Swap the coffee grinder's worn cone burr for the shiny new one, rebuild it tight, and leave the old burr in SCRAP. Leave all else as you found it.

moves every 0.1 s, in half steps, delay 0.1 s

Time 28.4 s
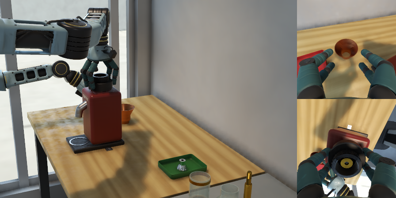C519 R462604595500600500423500436069t520458631i519543631m481543631r481458631e453552519 L463636640581557511513500401062t518540631i519462631m481463631r481539631e348605603

R498496498500352500500 Lr500506500
R497496496502350500500
R497498496502350500500
R497498496502352500500 Li500499500
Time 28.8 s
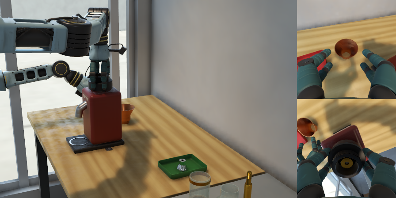C519 R461604595500600500510500400068t520458631i519543631m481543631r481458631e453551519 L463636640581557511513500401071t518544631i519457631m481457631r481543631e348605603

R497498496500352500500
R497498496500352500500
R498496498500352500500
R498496498500352500500
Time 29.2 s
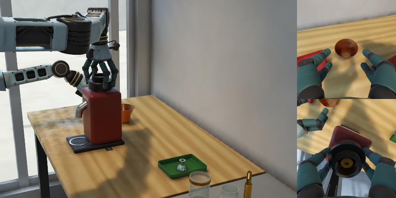C519 R461604595500600499582500442068t520458631i519543631m481543631r481458631e453549519 L463636640581557511513500401071t518544631i519456631m481457631r481544631e348605603

R498498498500352500500
R500498498500352502500
R500498498500352502500
R500498498500354500500
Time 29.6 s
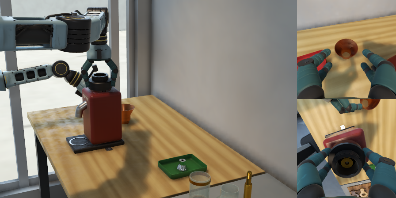C519 R461604595500600500597500524068t519458631i519543631m481543631r481458631e453548519 L463635640581557511513500401071t518544631i519456631m481457631r481544631e348605603

R499498496500368500500
R498496498500388500500
R498488498500428500500
R498478498500462500500
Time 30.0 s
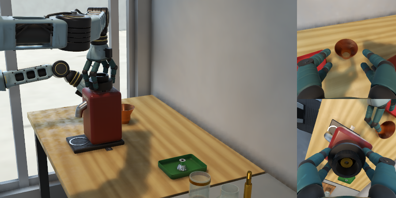C519 R461604595500600500552500586068t519458631i519543631m481543631r481458631e453548519 L463635640581557511513500401071t518544631i519456631m481457631r481544631e348605603

R500462498
R499448496 L498496498
R501436494500502500500 L491480495
R504430487500504500500e503478495 L485460492500504500500
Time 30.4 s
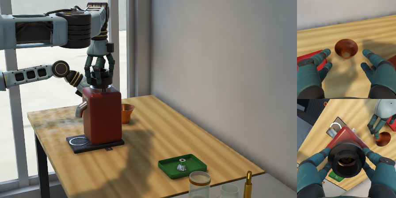C519 R461599595500600500537500593068t519458631i519543631m481543631r481458631e454545519 L463635640581557511513500401071t518544631i519456631m481457631r481544631e348605603

R514438474500508500500 L475430484500510500500
R528456455500514500500 L468406475502518500500
R544484431500520500500 L464388463500524500500
R557514410500524500500 L464378451500530500500
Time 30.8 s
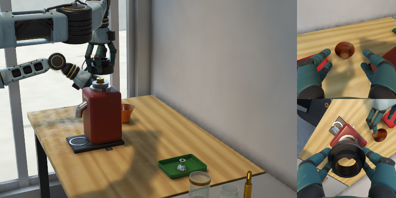C519 R464589592500600500541500591068t519458631i519543631m481543631r481458631e456542516 L460626638582557507509500400071t518544631i519456631m481456631r481544631e345605604

R563546395500524500500 L468378436500532500500
R562572391500524500500 L474382423500534502500
R555594395500524502500 L482392408500536502500
R548608400498524500500 L492404396500538502500
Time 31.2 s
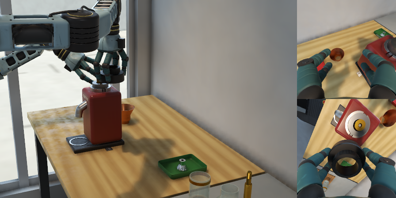C519 R474595576500600501553499585068t519458631i519543631m481543631r481458631e462545500 L454606628582558494492500400071t518544631i519456631m481456631r481544631e342604608

R539620409498522500500 L503426384500540500500
R532628418500520500500 L513446383498540500500
R523636428500520500500i501458489m501457489r501542489 L520470392498538500500
R519640436500520500500i501458489m501457489r501542489 L523490410498534502500
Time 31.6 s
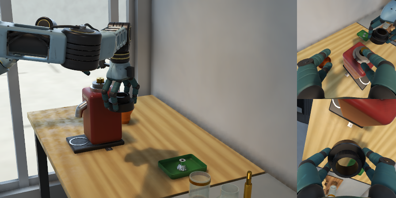C519 R482614561500600500563500577068t519458631i519543631m481543631r481458631e463553487 L455593610578558477471501404071t518544631i519456631m481456631r481544631e348602610

R510640448500518500500i501458489m501457489r501542489 L521506436500524500500
R506634461500516498500i501458489m501457489r501542489 L516516461500514500500
R502616473500512498500i501458489m501457489r501542489 L516530475
R498596484i501458489m501457489r501542489 L518542483
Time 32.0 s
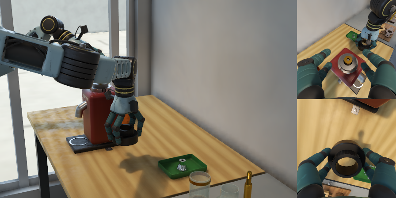C519 R485638552499600500571501570068t519458631i519543631m481543631r481458631e461562482 L459593597573559465457500410071t518544631i519456631m481456631r481544631e353600608

R497572492i502458489m502457489r501542489 L518546487
R497554496i502458489m502457489r502542489 L515540490
R498538500i502458489m502457489r502542489 L509524493
R498528500i502458489m502457489r502542489
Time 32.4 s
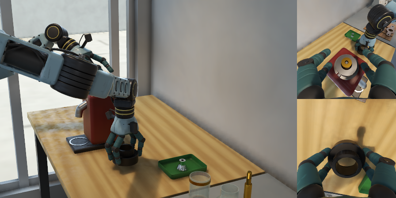C519 R485652550500600500573500568068t519458631i519543631m481543631r481458631e459568484 L462600595573559464456500410071t518544631i519456631m481456631r481544631e354601606

R498516500i502458489m502457489r502542489 L500502500
Ri502458489m502457489r502542489
Ri502458489m502457489r502542489
Ri502458489m502457489r502542489
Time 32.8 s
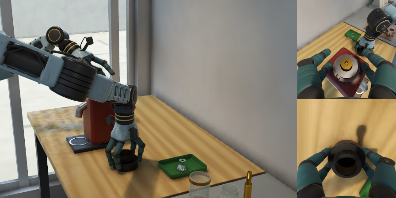C519 R485656550500600500573500568068t519458631i519543631m481543631r481458631e458570485 L463602594573559464456500410071t518544631i519456631m481456631r481544631e354601606

Ri502458489m502457489r502542489
Ri502458489m502457489r502542489
Ri502458489m502457489r502542489
Ri502458489m502457489r502542489
R498498502i502458489m502457489r502542489
Ri502458489m502457489r502542489
Ri502458489m502457489r502542489
Ri502458489m502457489r502542489
Ri502458489m502457489r502542489
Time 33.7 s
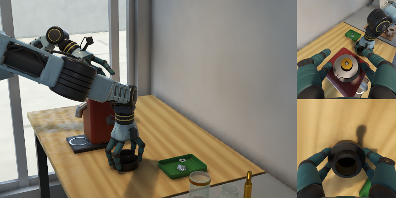C519 R485656550500600500573500568068t519458631i519543631m481543631r481458631e458570485 L463601594573559464456500410071t518544631i519456631m481456631r481544631e354601606

Ri502458489m502457489r502542489
Ri502458489m502457489r502542489
Rt499514499i501478498m501477498r501522498 Lt500488500i500511500m500512500r500489500
Rt500501500i500499500m500499500r500501500
Rt500498500i500502500m500502500r500498500 Lt500488500i500511500m500512500r500489500
Rt500496500i500504500m500504500r500496500 Lt500488500i500512500m500512500r500488500
R498490498t500490500i500508500m500509500r500491500 Lt500488500i500512500m500499500r500500499
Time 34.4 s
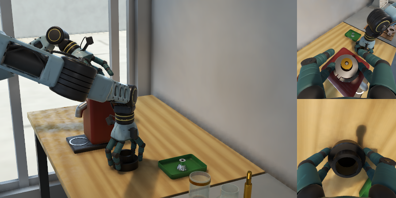C519 R485656550500600500573500568073t519456631i519545631m481546631r481456631e458570485 L463601594573559464456500410049t518532631i519466631m481466631r481535631e354601606

R496472499t499490500i500509500m500510500r500490500 Lt500493500i500512500m500499500r500501500
R498448498t499494500i500506500m500505500r500494500 L498500498500498500500t500498498i500506498m500510498r500490498
R498424500t499499500i500502500m500501500 Lt500492496i500515494m500524494r500476495
R496410503500514500500 L496494499500500500500t500484493i500525488m500536488r500464488
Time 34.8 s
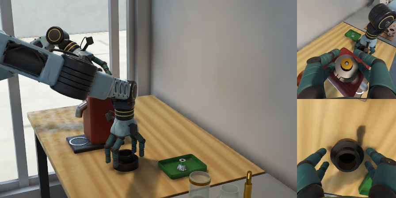C519 R485651550500600500573500568090t519447631i519553631m481554632r481448631e459568484 L463602594573559465457500410029t518523630i519478631m481467631r481534631e354601606

R495408507500534500500 L496484501t500483493i500525487m500538486r500462486
R491412509500564500500 L496470501t500489496i500517492m500537486
R490416516500590500500 L498456500t500497499i500505498
R487418518498608502500 L498444500t500503501i500496503m500528491r500471491
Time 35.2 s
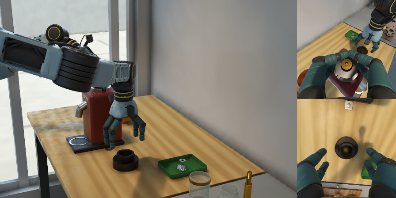C519 R485636551501600500587499549089t518448631i519553631m481553632r481448631e461562480 L463599594573559465456500410000t518509625i519498622m481468631r481533631e354601606

R485420522500616502500 L498434500t500509504i500488506m500518496r500482496
R484422527500620500500 L494436503t500514505i500479507m500508499r500492499
R484422529500620500500 L489448508500498500500t500510503i500484505m500511498r500489498
R482422531500620500500 L479460521500492500500t500497498i500503498m500525493r500475493
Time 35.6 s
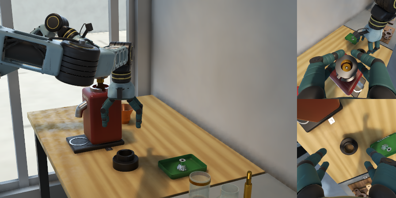C519 R483623555500600500599500485089t518448631i519553631m481553632r481448631e462559481 L463589595573559465456500410019t518519629i519485628m481467631r481534631e358598608

R481422533500620500500 L464468542500484500500t500484493i500523489m500537486r500462486
R479424538500620500500 L449482564500478500500m500537486
R480428539500622500500 L439502580500476500500t500491497i500515493
R478432544500622500500 L437532588500476500500t500498499i500504498
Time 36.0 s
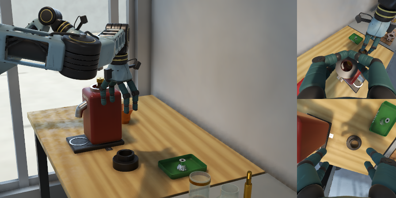C519 R480610561500600500566500425089t518448631i519553631m481553632r481448631e463556485 L457584602576559471465500406000t518509625i519497622m481468631r481533631e356598610

R479436546500622500500 L437564592500478500500t500503502i500496503m500528492r500471492
R479440546500624500500 L443590590500478500500t500509504i500487506m500518496r500482496
R477444548500626500500 L450610582500480500500t500515505i500479507m500508499r500492499
R477448550500626500500 L457622575502480500500t500505502i500492503m500520496r500481496
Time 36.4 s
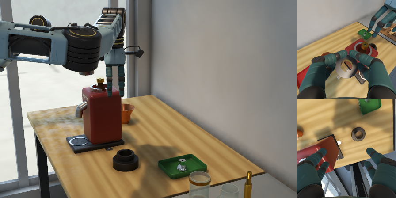C519 R476600568500600500501500400089t518448631i519553631m481553632r481448631e462553492 L447595618579558481477499403007t518514628i519491626m481468631r481533631e342603611

R478456552500628500500 L464632566502482500500t500491496i500511494m500533489r500467489
R480462552500628500500 L469636559502482500500t500484494i500522490m500537486r500462487
R480468552500630500500 L474640555500482502500t500488495i500518491m500537486
R479476550500632500500 L479638546500484502500t500496498i500508496
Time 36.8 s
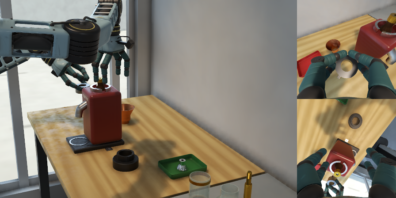C519 R473593576500600500440500420089t518448631i519553631m481553632r481448631e461550501 L442614628581558489486500401001t518511626i519494624m481468631r481533631e330606606

R479482550502632500500 L484634539500484502500t501500500i500501500m500533488r500467489
R481488549502634500500 L486618530500486500500t500506503i500492504m500523494r500476494
R481494547500634500500 L489598522502490500500t500512504i500483506m500513497r500487497
R483500545500636500500 L494576515t500515505i500477507m500505500r500495500
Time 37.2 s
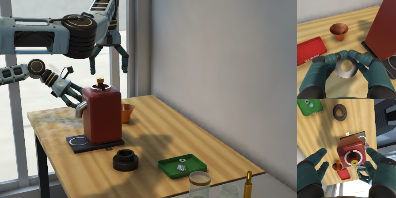C519 R470590586500600500400500493089t518448631i519553631m481553632r481448631e458549510 L439639636581558496496499400002t519512627i519494625m481468631r481533631e326608602

R484506541500636500500 L497558507t500504501i500494502m500518496r500482496
R485512537502634498500 L498544502t500490496i500514494m500531490r500468491
R487514532502626500500 L500532498t500482492i500525488m500538485r500462486
R490516526500610500500 L499520496t500487494i500520490m500537486
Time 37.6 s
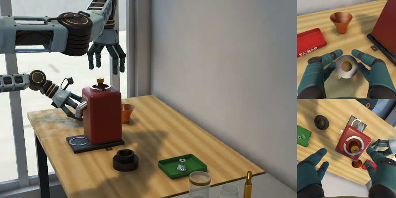C519 R467591593500600500424500565089t518448631i519553631m481553632r481448631e454549518 L438650638581558498497500400011t519515628i519489627m481468631r481533631e327608601

R491516520500584500500 L499510496t500494498i500509496
R494522511500556500500 Lt500500501i500501501m500533489r500467489
R497530505502530498500 Lt500507503i500492504m500523494r500476494
R498538500 Lt500512504i500483506m500513497r500487497
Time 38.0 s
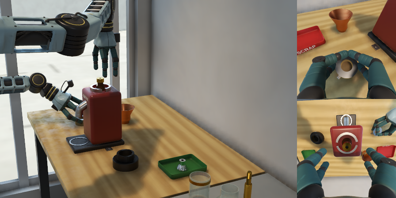C519 R466594597500600500463500593089t518448631i519553631m481553632r481448631e451550522 L438651638581558498497500400000t519510626i519497623m481468631r481533631e328608601

R500540498 Lm500512498r500488498
R500532498 Lt500498500i500501500m500526493r500474493
R500520498500500500500 Lt500486495i500519491m500537486r500462487
Lt500486494m500537486
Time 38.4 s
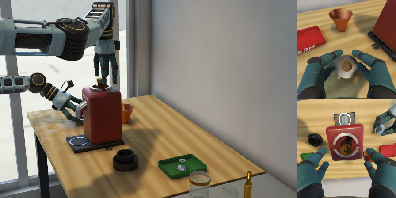C519 R466600597500600500466500594089t518448631i519553631m481553632r481448631e450553522 L438652638581558498497500400020t519519629i519484628m481468631r481534631e328608601

Lt500492496i500514493
Lt500499500i500501500m500533489r500467489
Lt500506503i500492504m500524494r500477494
Lt500512505i500483507m500513498r500487498
Lt500516505i500477507m500505500r500495500
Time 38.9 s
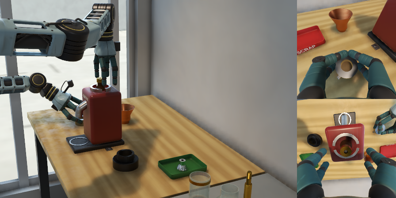C519 R466601597500600500466500594089t518448631i519553631m481553632r481448631e450554522 L438652638581558498497500400001t519512627i519494625m481468631r481533631e328608601

R499498496 Lt500504501i500494502m500518496r500482496
Lt500489495i500514493m500532489r500468490
Lt500482493i500525488m500538486r500462487
R499498496 Lt500487494i500520490m500537486r500463487
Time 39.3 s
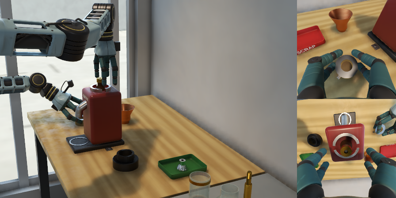C519 R466601597500600500465500594089t518448631i519553631m481553632r481448631e450554522 L438652638581558498497500400018t519518629i519484628m481468631r481533631e328608601

Lt500495498i500509496
Lt500500501i500501500m500533488r500467489
Lt500506503i500492504m500523494r500476494
Lt500512504i500483506m500513498r500487498
Lt500515504i500477507m500505499r500495499
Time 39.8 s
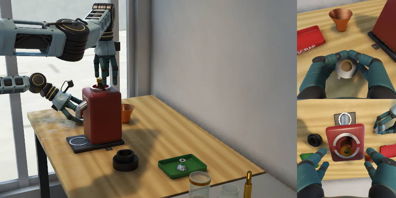C519 R466601597500600500465500594089t518448631i519553631m481553632r481448631e450554522 L438652638581558498497500400000t519510626i519497623m481468631r481533631e328608601

Lt500505501i500491503m500515497r500485497
Lt500491497i500511496m500529492r500471492
Lt500482493i500526488m500538486r500462486
Lt500486494i500522489m500537486
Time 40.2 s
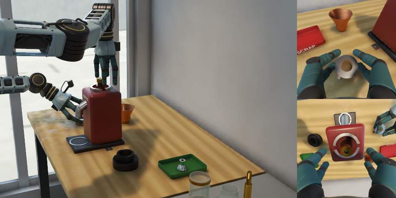C519 R466601597500600500465500594089t518448631i519553631m481553632r481448631e450554522 L438652638581558498497500400026t519522629i519480629m481467631r481534631e328608601

Rt500504500i500498500m500498500r500503500 Lt500493497i500512493r500463487
Rt500512500i500489500m500489500r500511500 L500498498500498500500t500503502i500499501m500529491r500470492
Rt500512500r500511500 Lt500519506i500479508m500509499r500490499
Rt500512500i500489500m500490500r500511500 L496490499t500532506i500462509m500491500r500507500
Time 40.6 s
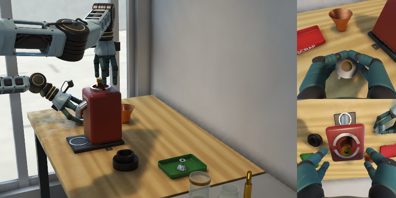C519 R466601597500600500465500594083t518452631i519551631m481551632r481450631e450554522 L438652638581558498497500400000t519510625i519497622m481468631r481533631e328608601

Rt500512500i500489499m500490499r500511499 L490478500500500500500t500531504i500461507m500487500r500511500
Rt500512500i500489500m500489500r500511500 L484460500i500473503m500486500r500512500
Rt500512500i500489500m500489500r500512500 L480446499i500487500m500491500
Rt500512500i500488500m500488500r500512500 L480444499m500497500r500503500
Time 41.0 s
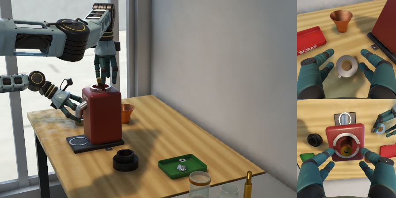C519 R466601597500600500465500594054t518467631i519537631m481538631r481464631e450554522 L437649638581559498498500400065t519542631i519461632m481458631r481541631e326608601

Rt500512500i500488500m500488500r500512500 L480450499
Rt500512500i500488500m500487500r500512500 L486466498m500501500r500499500
Rt500510500i500487500m500487500r500512500 L492480499
Rt500500499i500488500m500487500r500511500
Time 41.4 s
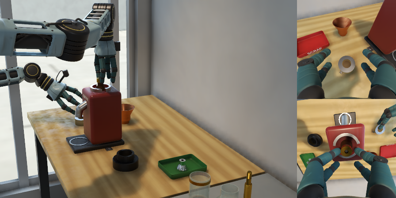C519 R466601597500600500466500594030t518480631i519526631m481527631r481475631e450554522 L434641638581559498498500400072t519544631i519456631m481455631r481545631e322608601

Rt500507497i500491497m500491497r500509497
Rt500521490i500472485m500474486r500526486
Rt500533480i500457468m500462469r500539469
Rt500536476i500454462m500463466r500537466
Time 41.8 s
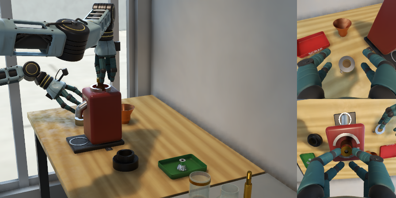C519 R466601597500600500466500594019t518482631i519517631m481510629r481491629e450554522 L433640638581559498498500400072t519544631i519456631m481455631r481545631e322608601

Rt500537476i500453461m500466470r500534470
hold
R490496498500498500500t501533480i500454461
R488496498500488500500
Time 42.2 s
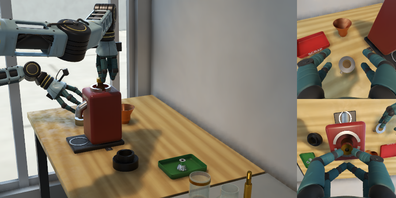C519 R467601597500600500466500594013t518487628i519516630m481505626r481496625e451554522 L434640638581559498498500400072t519544631i519456631m481455631r481544631e322608601

R486496500500474500500
R484496502500458502500
R483496505500444502500
R481496505500432500500
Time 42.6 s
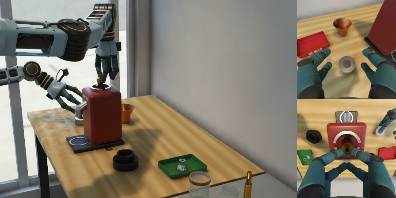C519 R467601597501600500458500591013t518487629i519516630m481505626r481496626e451553522 L434640638581559498498500400072t519544631i519456631m481455631r481544631e321608601

R479496505498420500500
R474496504498400500500
R472496502498378500500i500453460
R469496499500364500500
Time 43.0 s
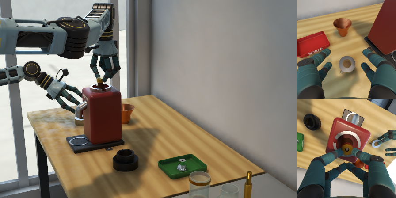C519 R465601600500600500421500562013t518487629i519516630m481505626r481496626e450552524 L434640638581559498498500400072t519544631i519456631m481455631r481544631e321608601

R469496495500356500500
R470496488498354502500
R473496482498352500500
R476496477498354500500
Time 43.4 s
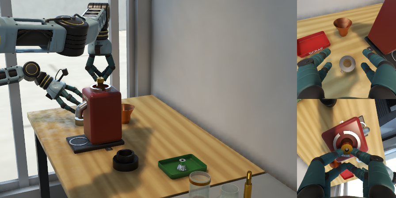C519 R461601601500600501401500487013t518487629i519516630m481505626r481496626e449551524 L433640638581559498498500400072t519544631i519456631m481455631r481544631e321608601

R482496472498354500500
R487496470498354500500
R493496467498352500500
R499498468500352500500 L501498496
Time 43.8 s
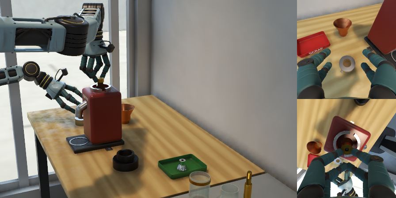C519 R457601599500600500436500423013t518487629i519516630m481505626r481496626e451551521 L433640638581558498498500400072t519544631i519456631m481455631r481544631e321608601

R507496469500354500500
R514496470500354500500
R518496473500354498500
R523498478500354498500
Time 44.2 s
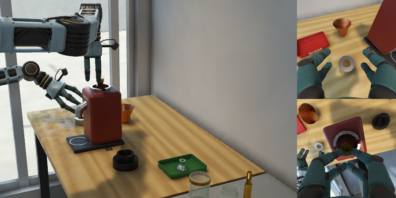C519 R455601594499600500515500401013t518487629i519516630m481505626r481496626e454550517 L433640638581558498498500400072t519544631i519456631m481455631r481544631e322608601

R526498484502354498500
R529496490502352500500i499453459
R530496495502352500500t501533478i500454461
R529496502500352500500
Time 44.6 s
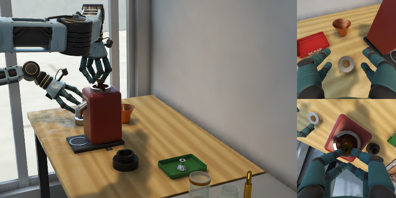C519 R458601590500600500584500445013t518487629i519516630m481505626r481496626e456549514 L433640637581558498498500400072t519544631i519456631m481455631r481544631e322608601

R528496508502354498500
R524496514502354498500
R521496519502354500500
R513496522502366500500
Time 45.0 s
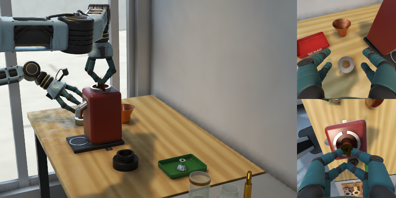C519 R463601589500600499596500526013t518487629i519516630m481505626r481496626e456548514 L434640637581559498498500400072t519544631i519456631m481455631r481544631e322608601

R508496523502384500500
R501496518502420500500
R494496513500456500500
R491496509500482500500
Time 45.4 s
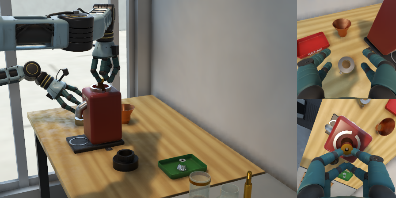C519 R467601591500600500553500585013t518487629i519516630m481505626r481496626e455547516 L434640638581559498498500400072t519544631i519456631m481455631r481544631e322608601

hold
hold
hold
Rt500522489i500467481m500477485r500523485
R489496506500504500500t500504499i500494498m500496498r500504498
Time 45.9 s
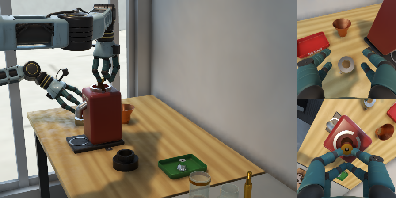C519 R467601592500600500542500591013t518487629i519516630m481505626r481496626e455546517 L434640638581559498498500400072t519544631i519456631m481455631r481544631e322608601

R486496502500518500500t500498500i500502500m500502500r500498500
R486498500500538500500t500497500i500504500m500503500r500497500
R483498494502566500500t501495500i500505500m500507501r500492501
R484498490502592500500t501494500i500505500m500511503r500489503
